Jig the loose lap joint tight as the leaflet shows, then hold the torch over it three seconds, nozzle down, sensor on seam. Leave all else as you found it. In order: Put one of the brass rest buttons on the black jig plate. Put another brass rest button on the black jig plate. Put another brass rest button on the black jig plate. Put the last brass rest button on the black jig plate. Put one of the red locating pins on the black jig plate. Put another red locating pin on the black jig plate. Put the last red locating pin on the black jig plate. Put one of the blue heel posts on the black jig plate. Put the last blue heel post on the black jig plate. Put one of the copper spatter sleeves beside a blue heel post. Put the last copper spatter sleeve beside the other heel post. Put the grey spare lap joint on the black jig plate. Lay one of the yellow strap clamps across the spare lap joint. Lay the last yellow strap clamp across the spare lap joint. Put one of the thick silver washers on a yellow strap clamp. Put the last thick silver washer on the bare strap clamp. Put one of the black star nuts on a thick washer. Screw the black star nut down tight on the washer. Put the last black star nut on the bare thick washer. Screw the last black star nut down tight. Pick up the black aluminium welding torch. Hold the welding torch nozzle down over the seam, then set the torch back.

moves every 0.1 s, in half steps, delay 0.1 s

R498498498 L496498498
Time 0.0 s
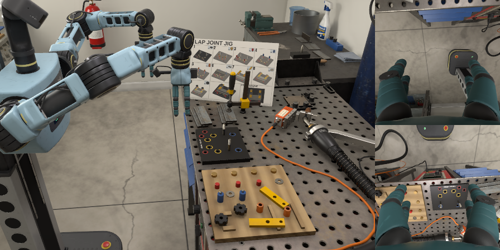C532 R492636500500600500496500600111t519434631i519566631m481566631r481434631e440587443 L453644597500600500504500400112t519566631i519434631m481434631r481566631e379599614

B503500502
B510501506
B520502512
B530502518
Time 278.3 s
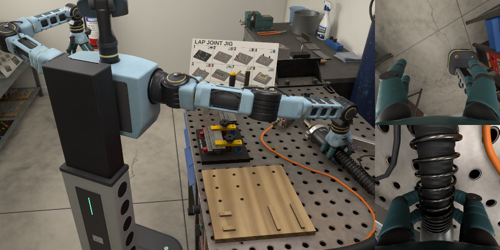C532 R634692494514599508404515478010t519485627i519512627m481516628r481481628e553621468 L371644626500600500592500460112t519566631i519434631m481434631r481566631e322599567

hold
hold
R494472500
R494458500
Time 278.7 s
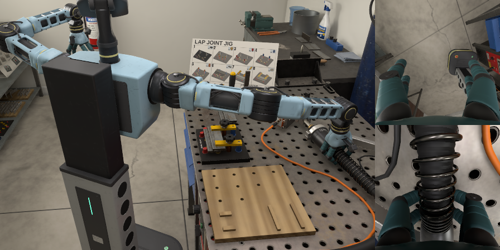C532 R634692494514599508404515478010t519485627i519512627m481516628r481481628e553621468 L371644626500600500592500460112t519566631i519434631m481434631r481566631e322599567

R494438500
R494420500
R492398500
R490384502
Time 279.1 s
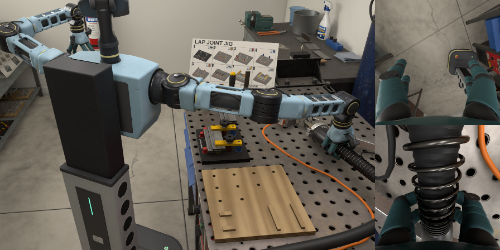C532 R634685493513599507404515478000t519491625i519506625m481515628r481483629e553620466 L371643626499600500592500460112t519566631i519434631m481434631r481566631e322599567

R490368506502496498500t500509495i500479486
R488360507502492498500t500508496
R483354511502488498500
R477354515500486500500
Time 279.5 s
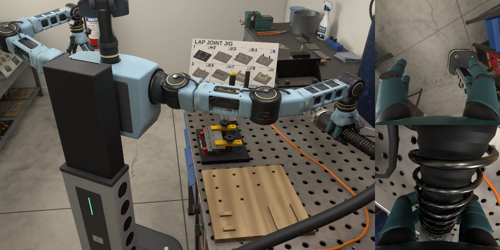C532 R634668494515599507404516477000t519494624i519505625m481513628r481484628e552619464 L371643626500600500592500460112t519566631i519434631m481434631r481566631e322599567

R471356521498484500500m500471482
R465358528498482502500
R454362536496480502500i500477484m500474484r500530483
R444368544496480500500
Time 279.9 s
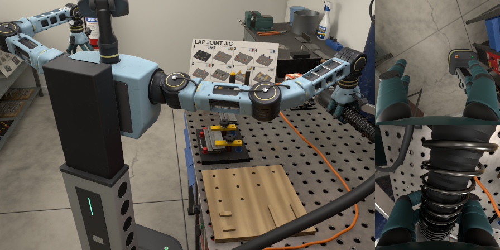C532 R631648496515599509405517473000t519495624i519507627m481509626r481484628e553617466 L371643626499600500592500460112t519566631i519434631m481434631r481566631e322599567

R431382555494478500500
R423396561494478500500t500505497
R427416559494480502500m500479486
R436434551494482502500i500475482m500480487r500529484
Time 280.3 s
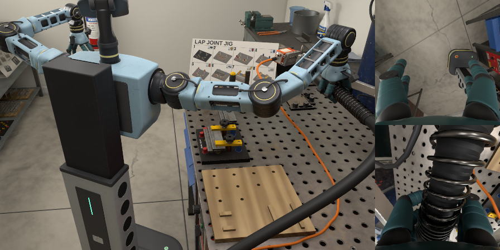C532 R621633505515598508407517466000t519496623i519508627m481505624r481485627e553615467 L371644626500600500592500460112t519566631i519434631m481434631r481566631e322599567

R444420544m500481488r500527485e503476518 Le504494500
R446426542496486502500e501458522
R440428543496486500500m500485490r500523487e500466510
R434440545494486500500e496468504
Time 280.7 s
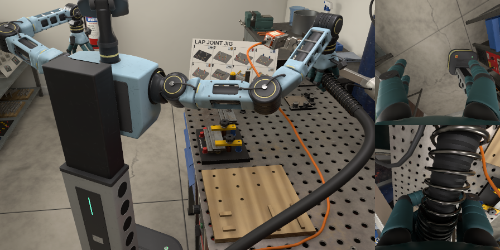C532 R613626513515599509409517462000t519496623i519509627m481501623r481489626e553613468 L371643626499600500592500460112t519566631i519434631m481434631r481566631e322599567

R438458541e498480502
R450470534494488502500e498484504
R467476519e500486504
Re500484504
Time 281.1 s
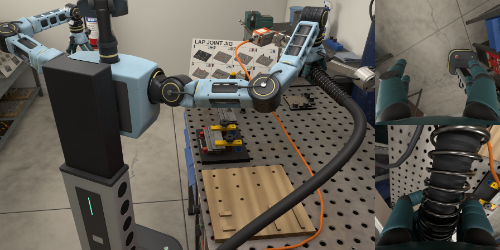C532 R605624519515598508410517459000t519497623i519508627m481502623r481490626e553612468 L370644626500600500592500460112t519566631i519434631m481434631r481566631e322599567

hold
R488470499
hold
hold
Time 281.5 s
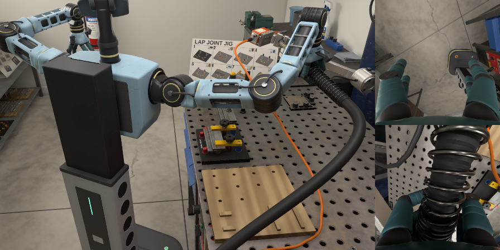C532 R605624519514599508411516458000t519497623i519508627m481502623r481489626e553611468 L371643626499600500592500460112t519566631i519434631m481434631r481566631e322599567

R488470501
hold
hold
hold
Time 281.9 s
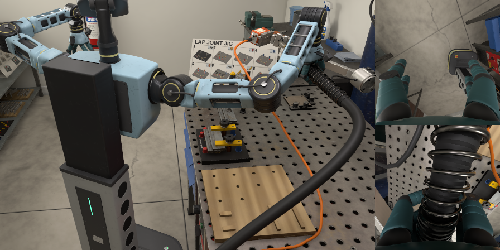C532 R605624520514599508411516458000t519497623i519508627m481502623r481489626e553611468 L371644626500600500592500460112t519566631i519434631m481434631r481566631e322599567

hold
B500502497
B501506490
Ri500475483 B501511481
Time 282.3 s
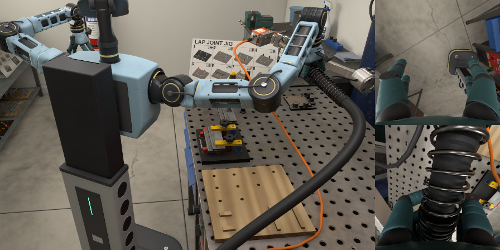C532 R604624519514599508410516459000t519496623i519508627m481502623r481489626e553611468 L371644627499600500591500459112t519566631i519434631m481434631r481566631e322599568

B502517471
B503522462
R484470497496496500500 B503527454
Rm500484489 B504531447
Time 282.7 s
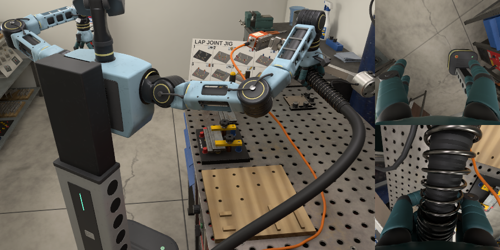C532 R599624506515599506407516466000t519495623i519507626m481502624r481491626e544611461 L377644636500600500587500451112t519566631i519434631m481434631r481566631e322600580

R488474497498498502500 B505535441
R488476499 B505539435
B506542429
Rt500507497 B507544425
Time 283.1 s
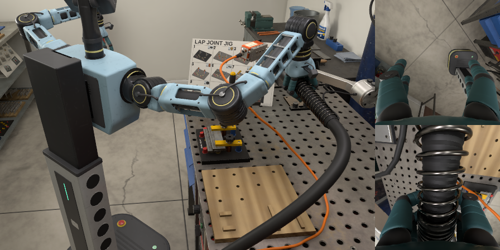C532 R584624483515599502403515482000t519494624i519505626m481503625r481492625e523610449 L391644652499600500576500435112t519566631i519434631m481434631r481566631e325599605

Rr500519488 B507546422
Ri500479485m500480486 B507547420
Rt500509495r500517489 B508547419
B508547420
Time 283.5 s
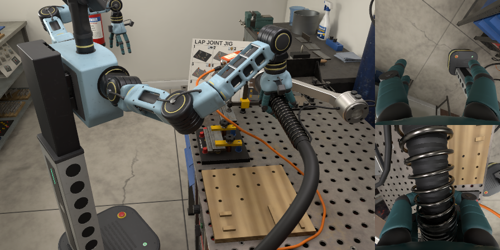C532 R559624457516599499401516505000t518492625i519503625m481507626r481495624e493610440 L412644668499600500559500419112t519566631i519434631m481434631r481566631e338599638

Rm500478485 B507547421
Ri500482486 B507545424
B507543427
B506540431
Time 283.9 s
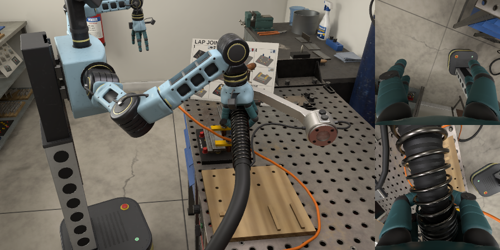C532 R530624439515599496405516527000t518491625i519502625m481507626r481496624e460610437 L436644678499600500538500407112t519566631i519434631m481434631r481566631e357599667

R490474506498506502500 B505537437
B505534443
B504530450
B503525458
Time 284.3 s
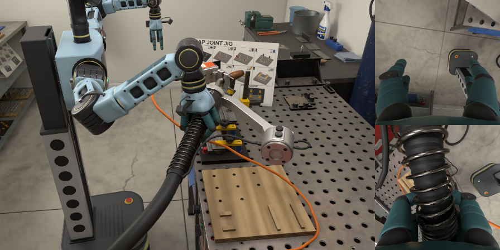C532 R504624429514599492412516545000t518491625i519502625m481507626r481496624e434610441 L457644682499600500520500402112t519566631i519434631m481434631r481566631e378599687

B502520466
B502515475
B501509484
R492476508r500515490
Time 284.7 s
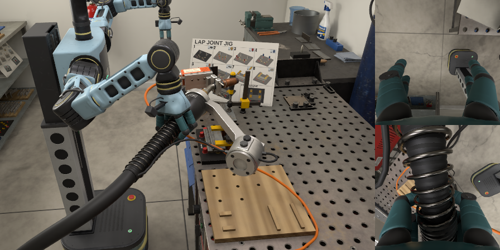C532 R491623427513599490417516554000t518492625i519503625m481507626r481496624e421610446 L467644683499600500511500401112t519566631i519434631m481434631r481566631e391599696

hold
R492476508504500500500
Ri500480485
hold
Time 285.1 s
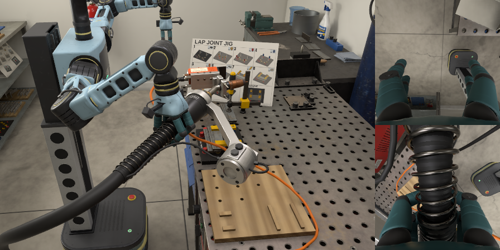C532 R490624426512599490418516556000t519493624i519504626m481505626r481494624e419610446 L468644682499600500510500401112t519566631i519434631m481434631r481566631e392599696

Rt500509496
Rr500518489
hold
hold
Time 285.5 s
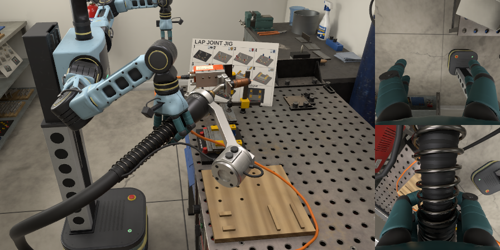C532 R490623427513599491419516556000t519494624i519505626m481505626r481493625e419610446 L468644682499600500510500401112t519566631i519434631m481434631r481566631e392599696

R492474508500500500500
hold
hold
hold
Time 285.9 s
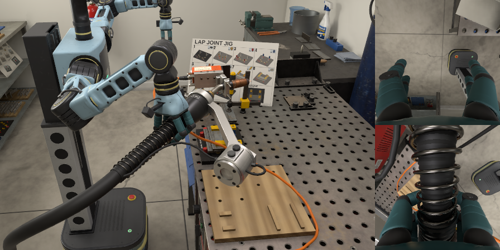C532 R490623426513599491419516556000t519493625i519505626m481505626r481494625e419610446 L468644682499600500510500401112t519566631i519434631m481434631r481566631e392599696

hold
hold
R492476508502498502500
hold
